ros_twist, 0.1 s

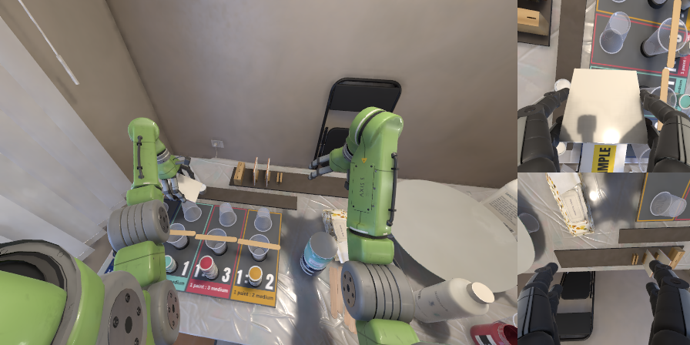R 554 -170 303, 34 2 -94, 0 100 2, 126, tips 18 -74 147, 18 74 147, -18 74 147, -18 -74 147. L 522 362 168, -8 -25 -97, -99 -9 11, 95, tips 18 57 147, 18 -54 147, -18 -43 147, -18 45 146. Base. Camera 111 12 784, 65 9 -75, 14 -99 0

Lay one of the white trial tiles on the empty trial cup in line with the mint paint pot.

right_twist: {linear: {x: 0.000, y: 0.000, z: 0.000}, angular: {x: 0.00, y: 0.00, z: 0.00}}
right_gripper: {position: 0.126}
right_thumb: {thumb_x: 0.000, thumb_y: 0.000, thumb_z: 0.000}
right_index: {index_x: 0.000, index_y: 0.000, index_z: 0.000}
right_middle: {middle_x: 0.000, middle_y: 0.000, middle_z: 0.000}
right_ring: {ring_x: 0.000, ring_y: 0.000, ring_z: 0.000}
left_twist: {linear: {x: -0.011, y: 0.000, z: -0.026}, angular: {x: -0.25, y: -0.07, z: -0.04}}
left_gripper: {position: 0.080}
left_thumb: {thumb_x: 0.000, thumb_y: 0.000, thumb_z: 0.000}
left_index: {index_x: 0.000, index_y: 0.000, index_z: 0.000}
left_middle: {middle_x: 0.000, middle_y: 0.000, middle_z: 0.000}
left_ring: {ring_x: 0.000, ring_y: 0.000, ring_z: 0.000}
cmd_vel: {linear: {x: 0.000, y: 0.000}, angular: {z: 0.00}}
